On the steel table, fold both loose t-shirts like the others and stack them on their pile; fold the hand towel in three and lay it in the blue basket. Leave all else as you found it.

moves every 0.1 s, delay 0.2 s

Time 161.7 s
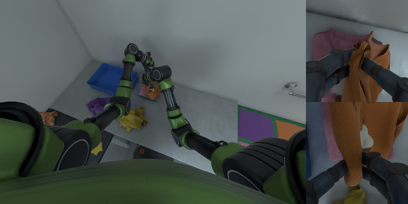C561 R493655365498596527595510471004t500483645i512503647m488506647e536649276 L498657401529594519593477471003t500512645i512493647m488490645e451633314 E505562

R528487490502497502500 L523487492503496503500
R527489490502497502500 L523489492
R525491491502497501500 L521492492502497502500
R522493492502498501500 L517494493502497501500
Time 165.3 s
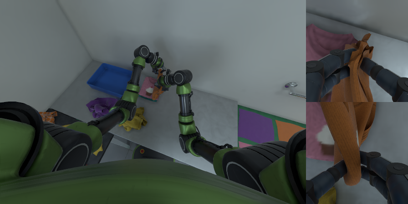C561 R512654360494595531597513479004t500483645i512503647m488506647e545653269 L510655397523594524596482479003t500512645i512493647m488490645e457636310 E505562

R481504505499503499500 L482505506499502498500
R482505506499503499500 L482506506499502498500
R482507505499502498500 L483507506499502498500
R482509505500502498500 L483509505499502498500
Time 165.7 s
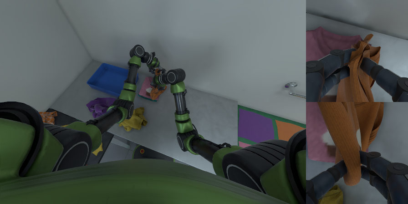C561 R505656362497596529597510476004t500483645i512503647m488506647e542652271 L504657400526594523595479476003t500512645i512493647m488490645e454635311 E505562

R482511505500502498500 L482511505499502498500
R482513505499502499500 L482513505499502498500
R483513505499502499500 L483513505499502498500
R484514504499502498500 L485514505499503498500
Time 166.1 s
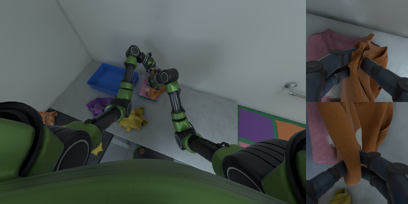C561 R499660365500596528596508473004t500483645i512503647m488506647e539650273 L497660402530593521593476474003t500512645i512493647m488490645e450635313 E505562

R487515504499502498500 L487514505
R488515503499502498500 L489514504499502498500
R491515503499502499500 L490514503499502498500
R492514502499502499500 L491514503499502498500
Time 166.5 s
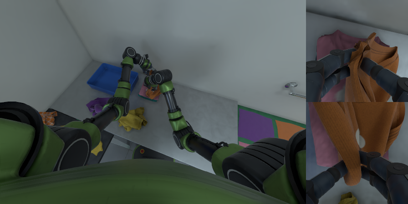C561 R494664366503596526596505471004t500483645i512503647m488506647e537650274 L493665404532593519592474471003t500512645i512493647m488490645e448634314 E505562

R492515502499502499500 L493515502499502499500
R493515502499502498500 L494515502499502499500
R494516502 L494515502499502499500
R495516501500502499500 L494515502499502498500
